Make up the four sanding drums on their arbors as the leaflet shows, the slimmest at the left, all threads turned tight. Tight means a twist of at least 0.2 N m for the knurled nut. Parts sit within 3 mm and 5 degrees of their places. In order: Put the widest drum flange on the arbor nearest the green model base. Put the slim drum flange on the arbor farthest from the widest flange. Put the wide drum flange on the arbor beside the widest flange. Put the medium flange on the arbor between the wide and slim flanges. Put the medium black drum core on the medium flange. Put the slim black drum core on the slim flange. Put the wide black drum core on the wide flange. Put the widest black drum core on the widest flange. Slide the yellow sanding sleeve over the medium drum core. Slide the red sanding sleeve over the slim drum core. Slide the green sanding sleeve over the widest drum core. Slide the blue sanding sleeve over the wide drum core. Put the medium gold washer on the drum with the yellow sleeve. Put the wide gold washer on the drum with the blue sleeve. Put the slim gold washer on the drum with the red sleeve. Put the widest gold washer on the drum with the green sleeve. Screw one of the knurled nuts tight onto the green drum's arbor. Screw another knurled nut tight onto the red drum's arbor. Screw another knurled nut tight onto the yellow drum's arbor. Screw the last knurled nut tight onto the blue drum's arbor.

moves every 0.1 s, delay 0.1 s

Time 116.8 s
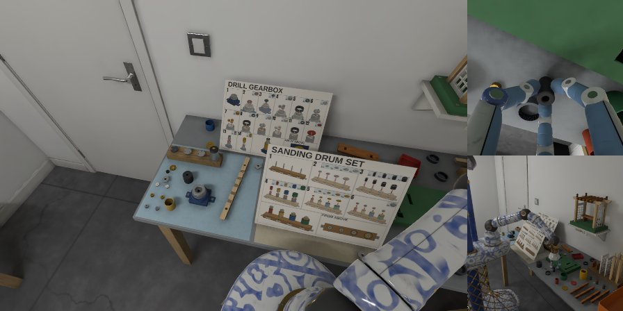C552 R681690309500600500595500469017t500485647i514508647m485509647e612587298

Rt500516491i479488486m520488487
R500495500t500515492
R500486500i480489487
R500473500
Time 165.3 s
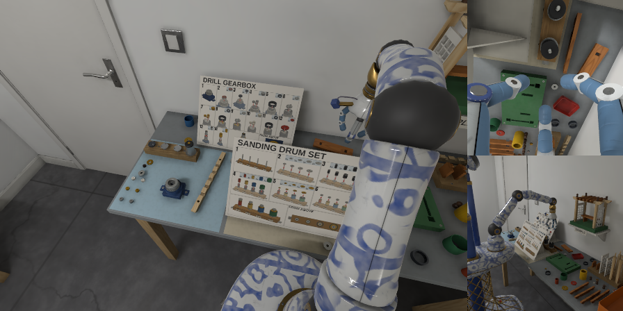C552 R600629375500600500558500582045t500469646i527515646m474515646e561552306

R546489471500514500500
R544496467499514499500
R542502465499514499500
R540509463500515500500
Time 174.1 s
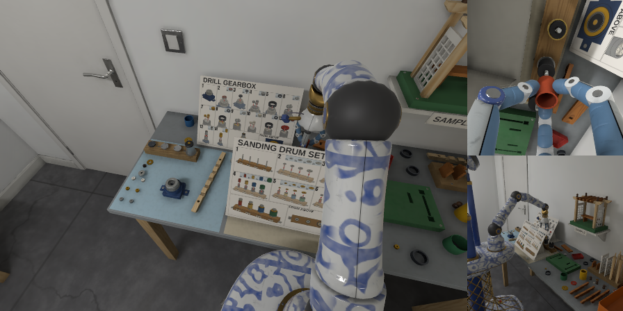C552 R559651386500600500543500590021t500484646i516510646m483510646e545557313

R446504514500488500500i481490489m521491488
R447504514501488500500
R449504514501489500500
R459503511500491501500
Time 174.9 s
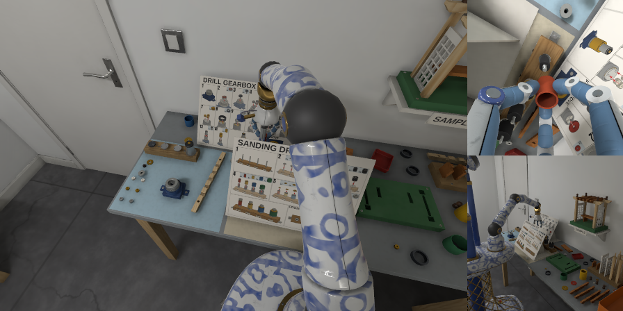C552 R528654394501600500522500598021t500484646i517510646m484510646e533563318

hold
R500512499500500501500
R500524497
R500530497
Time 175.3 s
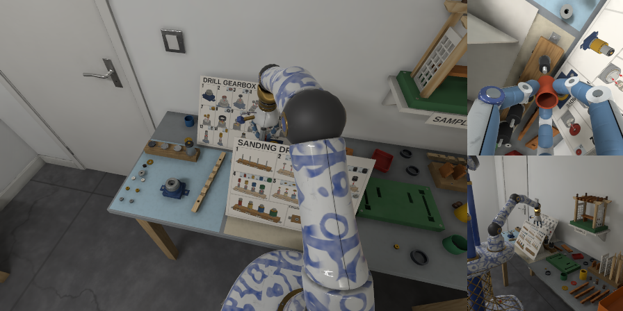C552 R528659394500600500522500598021t500484646i517510646m484510646e534564319

R500529499
R500523500m520489488
R500514500
R500511499
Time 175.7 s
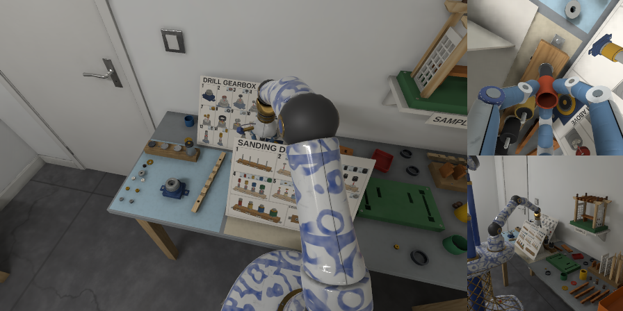C552 R528668393500600500522500598021t500484646i517510646m483510646e533568322

R500512499
R500517500
R500521500
R500518500
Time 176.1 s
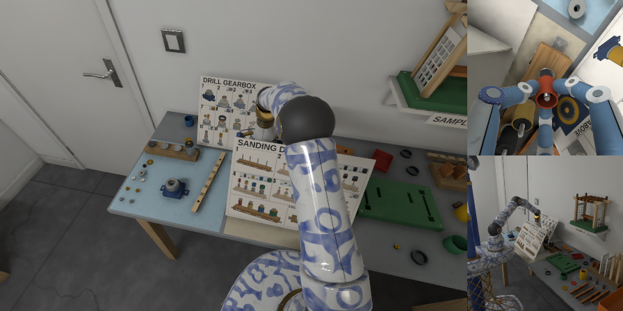C552 R528676393500600500522500598021t500484646i517510646m483510646e533571324

R500511500500499500500
R500506500
R500502500500500500500
hold
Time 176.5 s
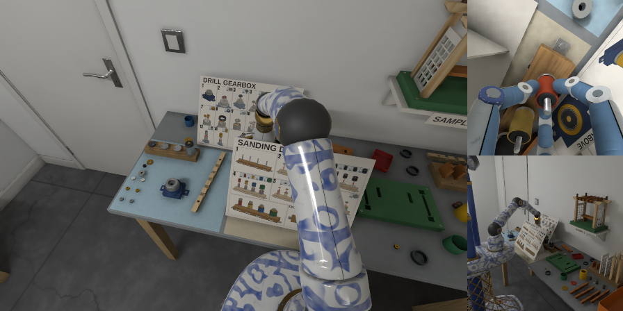C552 R528678394500600500521500598021t500484646i517510646m484510645e533572325

hold
Rt500507497i490495495m510495495
Rt500500501i499500500m501500500
Rt500499500i501500500m499500500
Rt500498500i501501500m499501500
Rt500498499i501501500m499501500
Rt500498500i502501500m498501500
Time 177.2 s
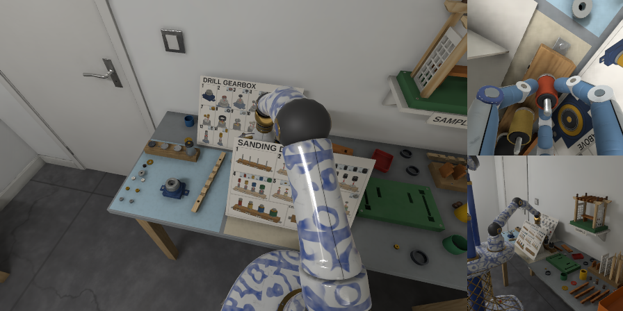C552 R528679393500600500521500598026t500481646i519511646m481511646e533573325

Rt500490500i508505500m492504500
Rt500485500i512507500m488507500
Rt500481500i515509500m484509500
Rm489506500
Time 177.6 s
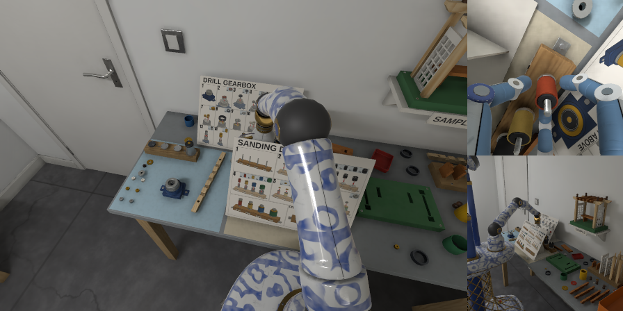C552 R528679393500600500521500598052t500466646i530517646m470517646e533573325

Rt500492500
Rt500497500
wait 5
R500499500
R501494500
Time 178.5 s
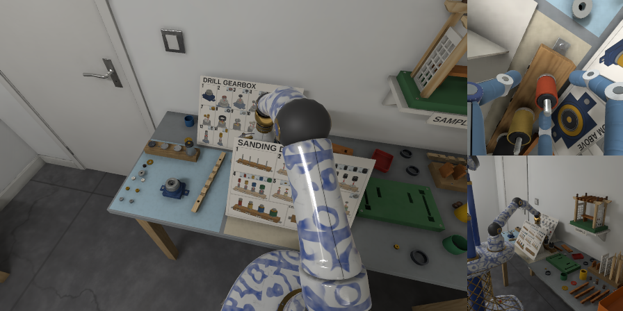C552 R528679393500600500521500598067t500459646i536521646m464520646e533573325

R501486500
R501473499
R500459499500501500500
R504453500500503500500
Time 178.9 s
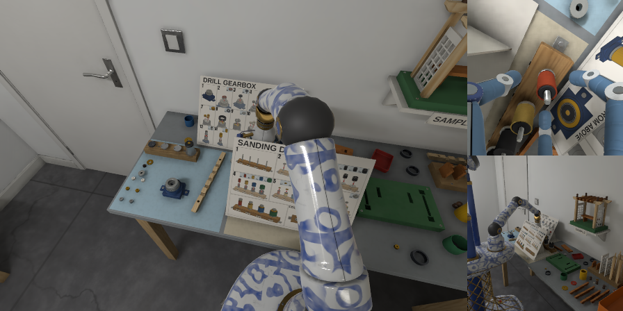C552 R528670393500600500522500598067t500458646i536521646m464520646e533567321

R511457499499505500500
R522467498499507500500
R533479496500508500500
R543485494500508500500
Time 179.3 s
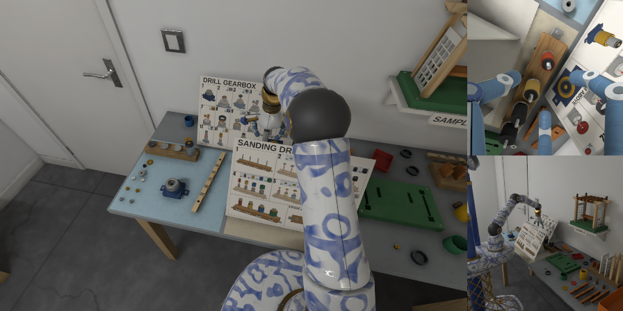C552 R535654393500600500529500596067t500458646i536521646m464520646e537561317

R549483491499508500500
R551480489499509500500
R551479487499509500500
R551478487500509500500
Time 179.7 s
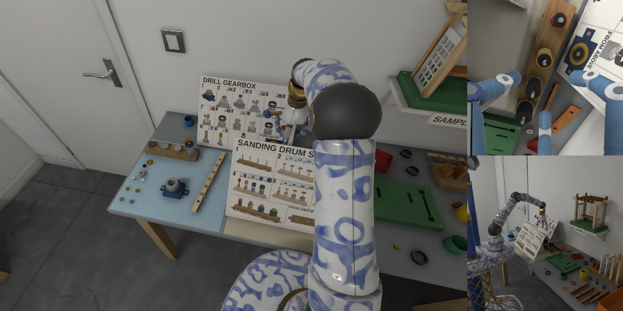C552 R555647389499600500541500591067t500458646i536521646m464520646e546556313

R551478486500509499500
R551478486500509499500
R551478486499509500500
R550479485499509500500
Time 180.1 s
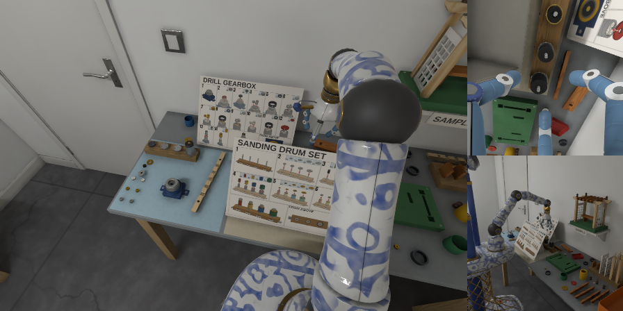C552 R577638384500600500553500585067t500458646i536521646m464520646e554553309

R549480483499509500500
R549480479500510499500
R549482477500510499500
R549484475500509500500
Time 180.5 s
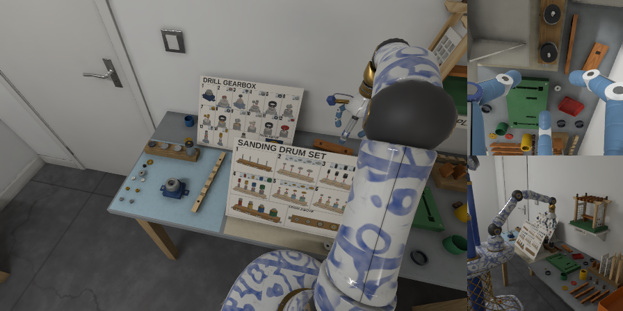C552 R597629376500600500564500577067t500458646i536521646m464520646e561551305

R548488473499509500500
R547493471499509500500
R546501470500509499500
R545510469500509499500e515502496
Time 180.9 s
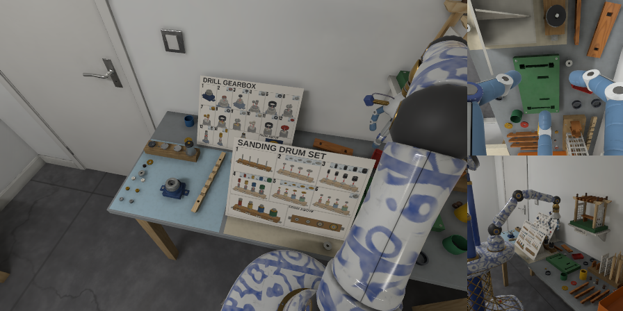C552 R618625365499600500573501568067t500458646i536521646m464520646e569551302

R543517468500509500500e515504498
R540523468500509500500
R539526469500509499500
R538527469499509499500
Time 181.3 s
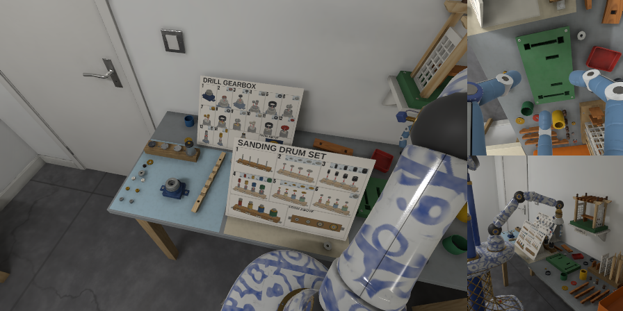C552 R635633352499600500582501557067t500458646i536521646m464520646e576553301

R538528469499509500500
R538527469500509500500
R539527468500510499500
R538527468500509499500
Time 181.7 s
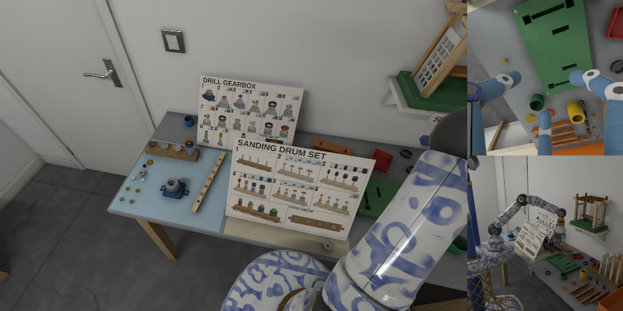C552 R652645339499600500589501546067t500458646i536521646m464520646e586559301

R537527469500509499500
R537527469500509499500
R538528469500509499500
R538528469500509499500
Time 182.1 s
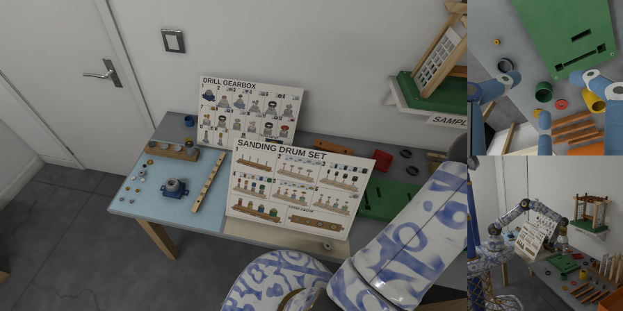C552 R668656325499600499594501533067t500458646i536521646m464520646e598568299

R538527469500509500500
R533523473501508499500
R526519478501506499500
R515511486500504499500
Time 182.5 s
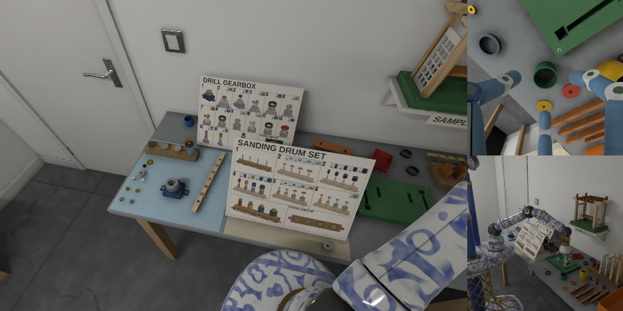C552 R683667314499600500598501521067t500458646i536521646m464520646e609579294

R506505495
R501501499
hold
R500499500
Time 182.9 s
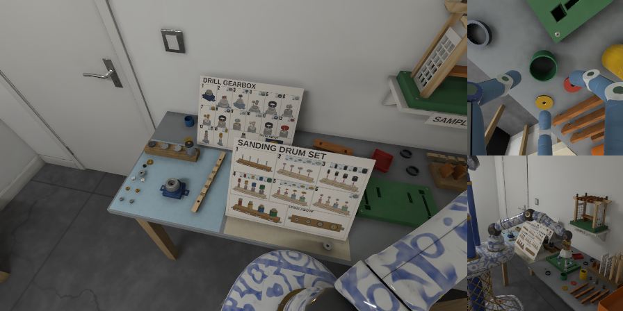C552 R685669311499600500598501519067t500458646i536521646m464520646e611580294

R499505500
R497515500
R497526500
R498535500
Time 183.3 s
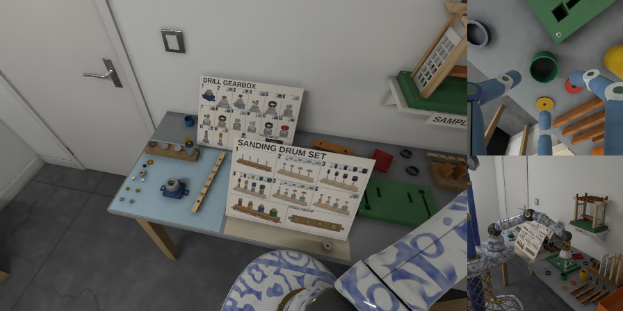C552 R685674311500600500598500519067t500458646i536521646m464520646e611582295

R499535500
R500529500501500499500
R500520500
R500514499
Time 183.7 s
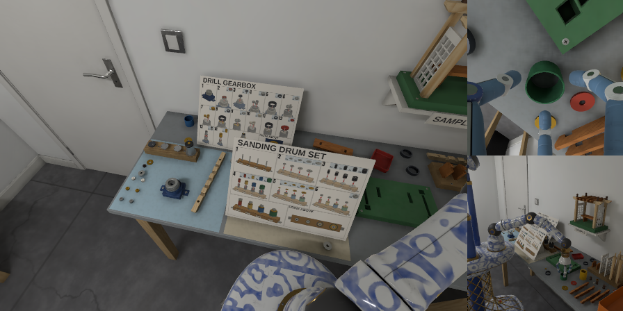C552 R684687311500600500598500519067t500458646i536521646m464520646e614588295

R500509500
hold
hold
hold
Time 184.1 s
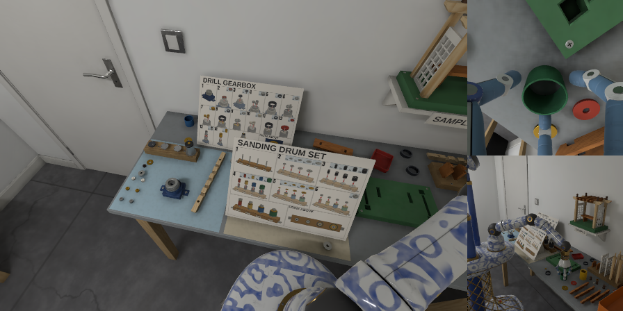C552 R684690311500600500598500519067t500459646i536521646m464520646e614589295

hold
Rt500502500i498499500m502499500
Rt500505500i496497500m504498500
hold
Rt500505500i496498500m504498500
Rt500505500i496498500m504498500
Rt500505500i496498500
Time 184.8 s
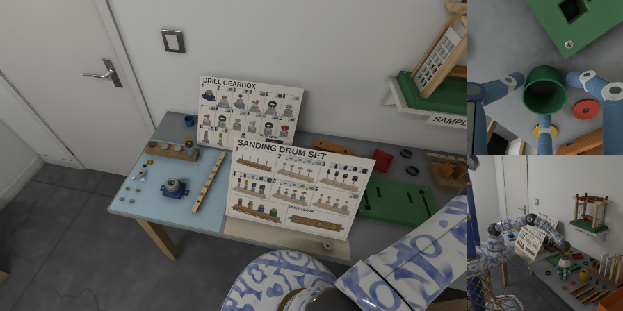C552 R685690311500600500598500519057t500464646i532518646m468518646e614589295

Rt500505500i496498500m504498500
Rt500500501i496498500
Rt500503499i496497499m504497499
Rt500510497i488493496m512493496
Rt500517494i481489492m519489492
Rt500517494i480488492m520489492
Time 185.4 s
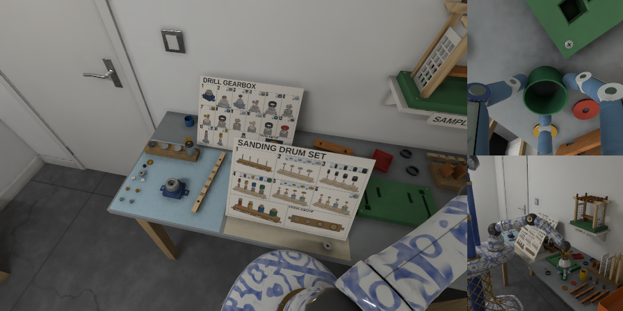C552 R684690311500600500598500519049t500469646i528516646m472516646e614589295

R500498500
R500491500
R500480500
R500466499500499500500
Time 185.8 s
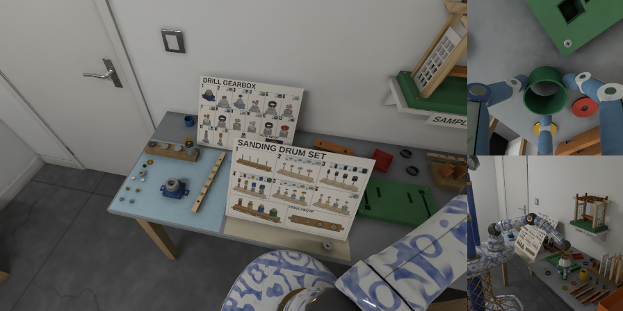C552 R685686311501600501598499519048t500469646i528516646m472516646e613587295

R498455500
R494450504499496500500
R488450509499492501500
R480454516500490501500
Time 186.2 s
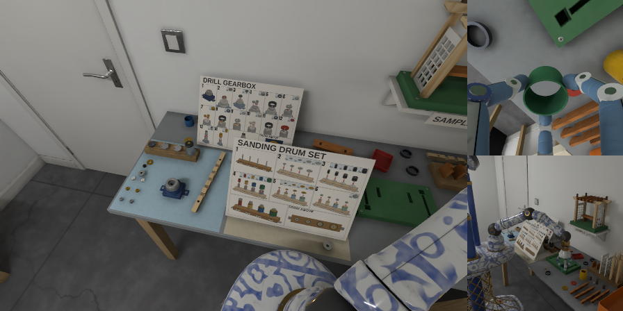C552 R682666313501600500597499525048t500469646i528516646m472517646e608576294

R473459522500491501500e474473507
R467465527500491500500
R464471531499491500500
R462475531499491501500
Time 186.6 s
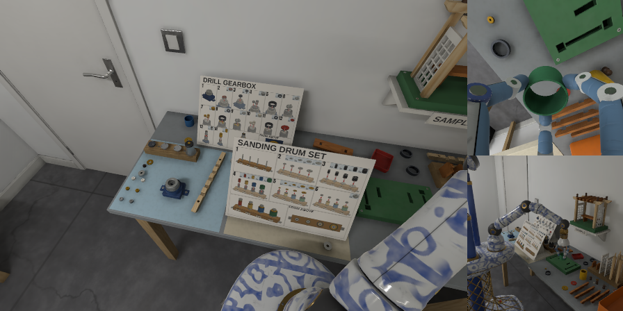C552 R669651323501600500593499538048t500469646i528516646m472517646e596564297

R461477532500490501500
R461478532500490501500
R461478533500491501500
R461479533500491501500
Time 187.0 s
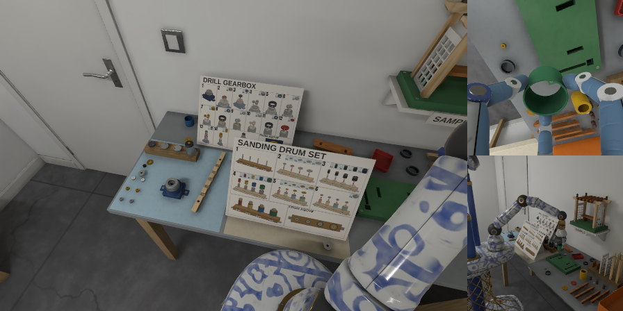C552 R653642337500600500586499550048t500469646i528516646m472517646e584556298

R461479532500491500500i481489492m518488492
R460478532499491500500
R461478532500491501500
R461479532500491501500
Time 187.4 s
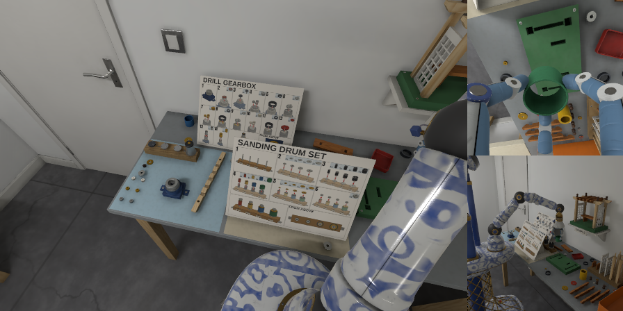C552 R636633350501600500579499561048t500469646i528516646m472516646e575552299

R461480532500491501500
R460483533500490500500
R460489533500490500500
R463500529500492501500
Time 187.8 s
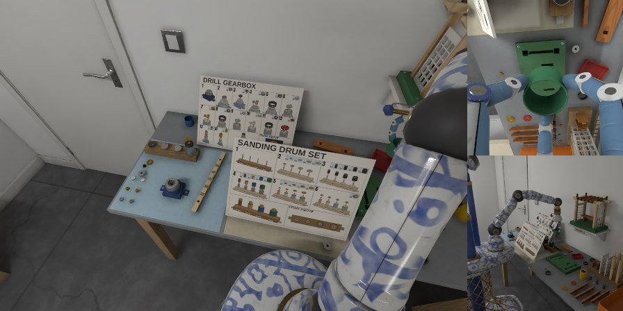C552 R619626364501600500569499572048t500469646i528516646m472516646e568551302

R466512526500493501500
R467523524500492500500
R465531523500491500500
R464534522501491500500
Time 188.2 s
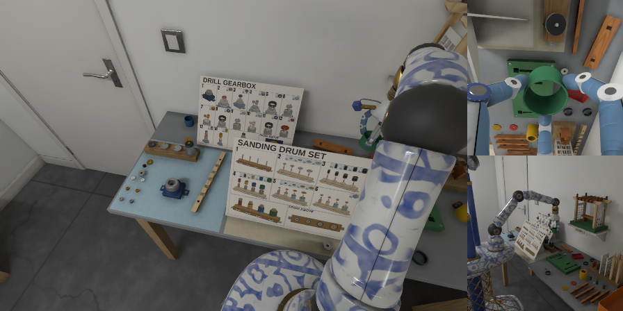C552 R605634374500600500561500579048t500469646i528516646m472516646e563553307

R466533520501491500500
R473526516500493500500
R480519511500495501500
R490510506501497501500
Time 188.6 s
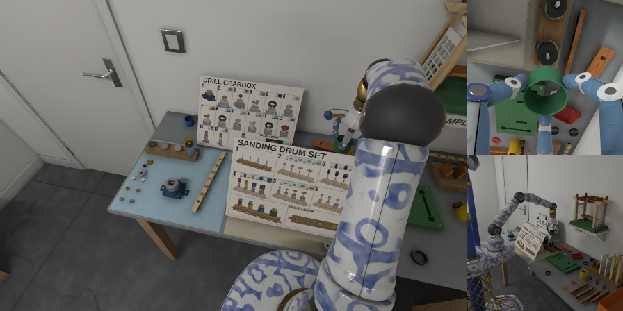C552 R593646380500600499552500585048t500469646i528516646m472516646e560557311

hold
hold
hold
R499514500
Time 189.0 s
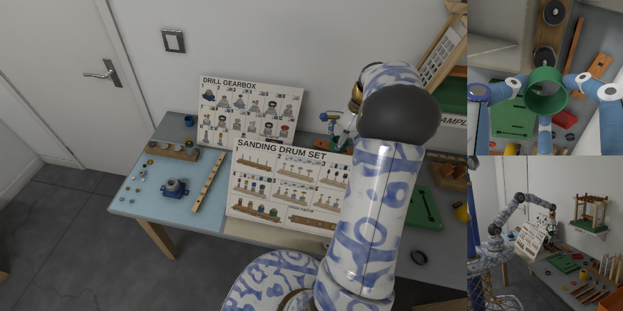C552 R592646381500600500551500586048t500469646i528516646m472516646e560557311

R498529499
R499541499
R500544500
R500535500
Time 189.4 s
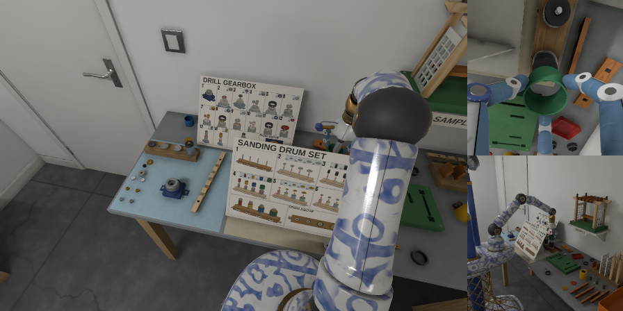C552 R592662381500600500551500586048t500469646i528516646m472516646e561561316

R500524500
R500515499
R500513499i482488492m519489493
R500517500
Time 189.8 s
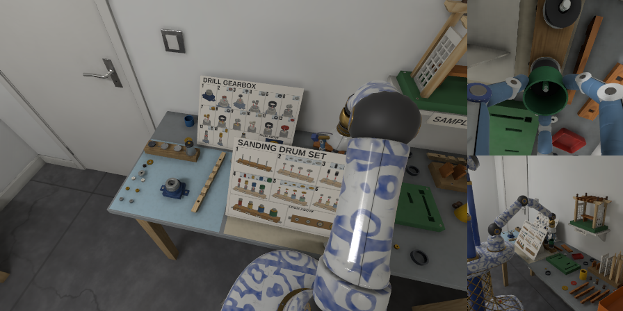C552 R592670381500600500551500586048t500469646i528516646m472516646e562564318

R500522500
R500520500
R500514500
R500507500
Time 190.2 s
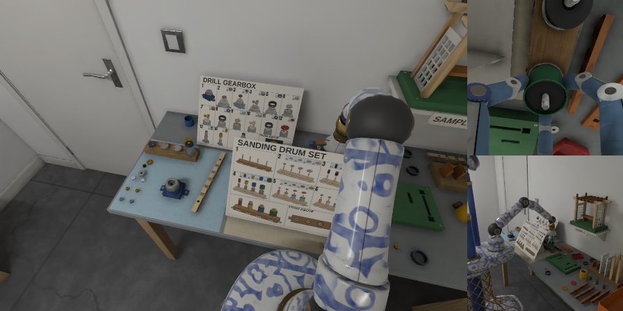C552 R592678381500600500551500586048t500469646i528516646m472516646e562568321

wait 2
Rt500508497i490494497m510494497
Rt500500501i499500500m501500500
Rt500499500i501500500m499500500
Rt500499500i501501500m499501500
Rt500499499i501501500m499501500
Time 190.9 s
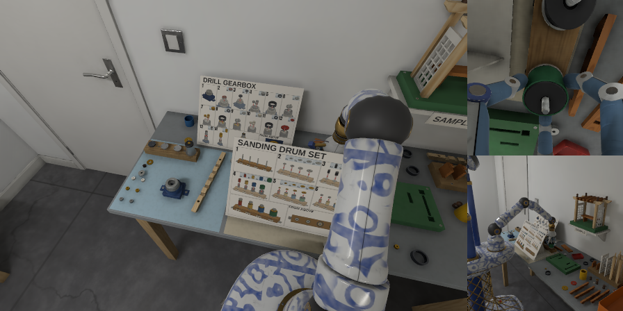C552 R592678381500600500551500586052t500467647i530517646m470517646e562568321

Rt500498500i502501500m498501500
Rt500493500i505503500m495503500
Rt500494500
Rm497501500
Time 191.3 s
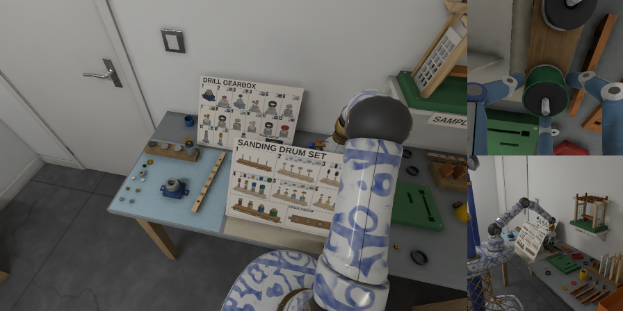C552 R592679381500600500551500586062t500461647i533519646m467520646e563568321

hold
R500495500
R500486500
R500473499e492488493
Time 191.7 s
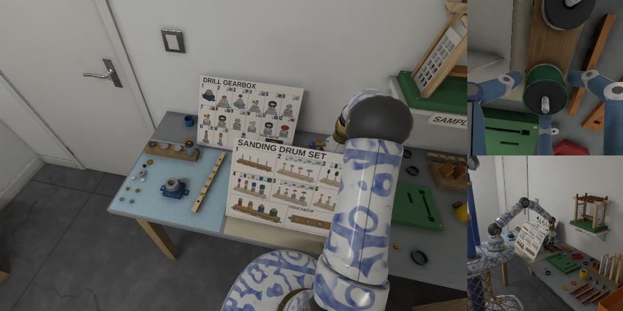C552 R592676381500600500551500586064t500460646i535520646m466520646e562567320

R500460500500499500500e491483489
R493454502500498500500e491481486
R484453503500496499500
R472459506500494499500
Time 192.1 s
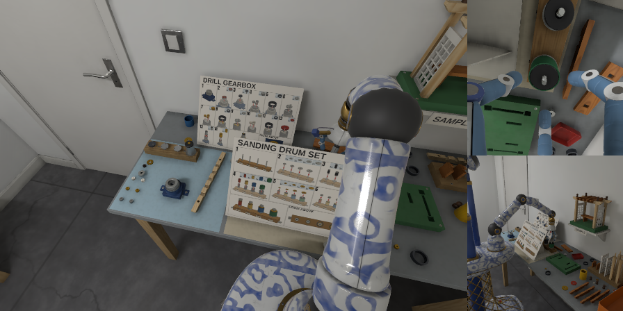C552 R588658381500600501548499587064t500460646i535520646m466520646e558559315

R462466509500494500500
R455473511500494500500
R451476512500493500500
R450478512500493500500
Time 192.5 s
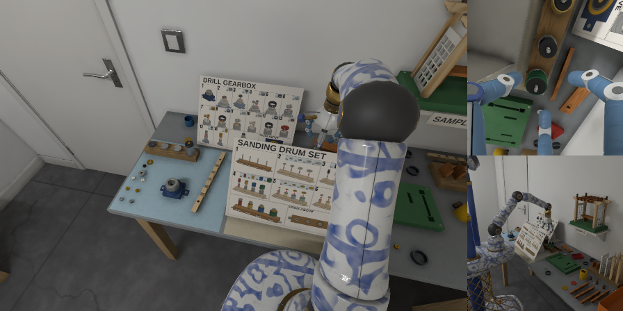C552 R571645386501600502540498592064t500460646i535520646m466520646e550555311

R451479512501494500500
R450478512501494500500
R451478511501494500500
R451478512501493500500
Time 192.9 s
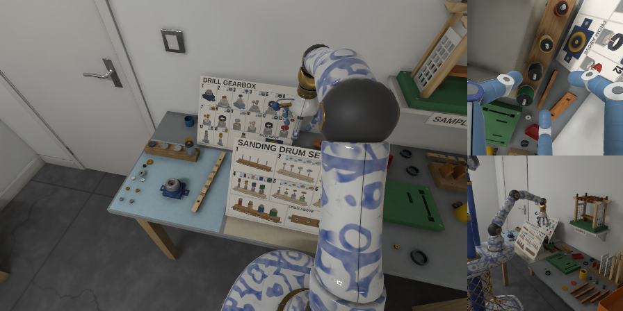C552 R550636390501600503531497595064t500460646i535520646m466520646e542554310

R452479512501494500500
R458482510500495500500
R466486507500496500500
R479491504500497501500
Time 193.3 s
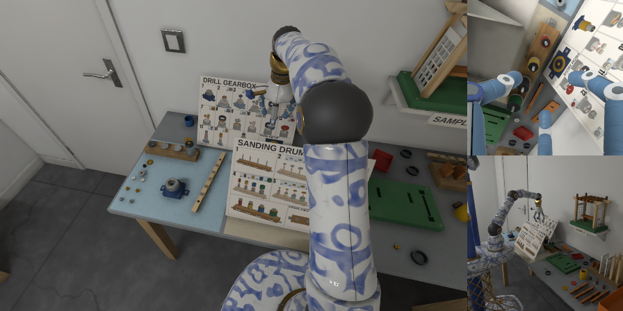C552 R532629394502600504524496597064t500460646i535520646m466520646e536556311

R491496502
hold
hold
hold
B501502500
